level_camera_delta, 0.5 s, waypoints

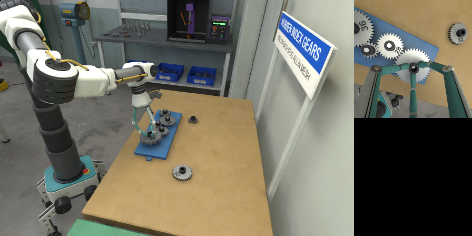R -110 617 790, 20 97 -15, -33 -8 -94, 21, tips 0 -16 199, 17 9 200, -13 8 199. Base. Camera 694, 1 56 83, 100 -3 0

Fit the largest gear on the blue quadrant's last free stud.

R503495497516497520497t500525491i466481484m527483487 B500500500
